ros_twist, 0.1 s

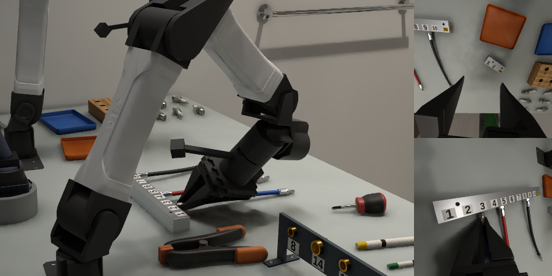R 281 -100 819, -39 49 -78, -8 83 56, 10. L 311 242 955, 0 2 -100, 4 100 2, 75. Camera -97 -1124 1278, 36 88 -30, 93 -37 2

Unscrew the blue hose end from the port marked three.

right_twist: {linear: {x: 0.006, y: -0.013, z: 0.004}, angular: {x: 0.29, y: -0.04, z: 0.07}}
right_gripper: {position: 0.025}
left_twist: {linear: {x: 0.000, y: 0.000, z: 0.000}, angular: {x: 0.00, y: 0.00, z: 0.00}}
left_gripper: {position: 0.075}
